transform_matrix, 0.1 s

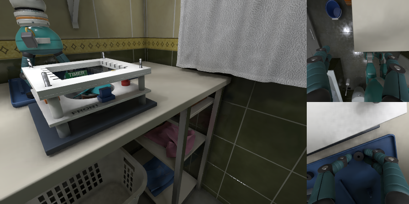R 612 -85 765, -7 1 -100, 23 97 -1, 29, tips 0 -23 146, 12 23 147, -12 22 146. L 382 269 904, 0 0 -100, 0 -100 0, 126, tips 0 75 145, 12 -74 147, -12 -74 147. Base. Head -40 26. Camera 160 -59 895, 69 -58 -44, -64 -77 0
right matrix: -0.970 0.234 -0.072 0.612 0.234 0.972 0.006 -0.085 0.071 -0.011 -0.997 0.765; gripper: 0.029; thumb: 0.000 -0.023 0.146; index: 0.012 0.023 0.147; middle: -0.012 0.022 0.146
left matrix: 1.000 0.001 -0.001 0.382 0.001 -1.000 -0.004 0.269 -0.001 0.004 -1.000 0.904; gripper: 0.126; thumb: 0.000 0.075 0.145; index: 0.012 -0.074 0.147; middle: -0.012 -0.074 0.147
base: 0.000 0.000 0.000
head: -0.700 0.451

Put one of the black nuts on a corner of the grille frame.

right matrix: -0.970 0.234 -0.071 0.612 0.234 0.972 0.006 -0.085 0.071 -0.011 -0.997 0.762; gripper: 0.019; thumb: 0.000 -0.018 0.146; index: 0.012 0.018 0.147; middle: -0.012 0.018 0.146
